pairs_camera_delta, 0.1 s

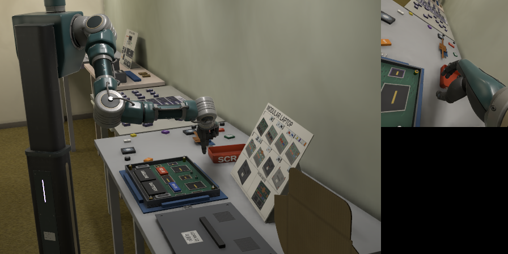R 52 71 1978, 6 89 44, 6 -45 89, 44, tips 15 17 125, 23 76 125, 7 76 125, -10 41 66, -22 40 59. Base. Camera 704, -4 -96 -28

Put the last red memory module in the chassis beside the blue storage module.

position x=-1 y=-1 z=+1 grip=+1 thumb thumb_x=+0 thumb_y=-1 thumb_z=+0 index index_x=+0 index_y=+0 index_z=+0 middle middle_x=+0 middle_y=+0 middle_z=+0 ring ring_x=+0 ring_y=+0 ring_z=+0 little little_x=+0 little_y=+0 little_z=+0 | base forward=-9 left=-22 turn_left=+2.1
